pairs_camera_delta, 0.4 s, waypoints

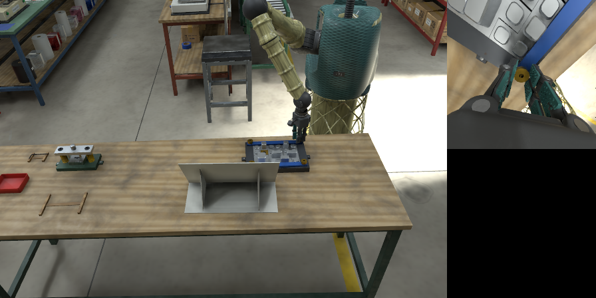R 396 -61 1924, 6 76 64, -33 -59 73, 25. Base. Camera 1276, -5 -77 -64

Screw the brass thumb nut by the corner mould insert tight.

position x=+2 y=+2 z=-2 rotation rx=+3.0 ry=+39.8 rz=+33.2 grip=-5 | base forward=+0 left=+0 turn_left=+0.0
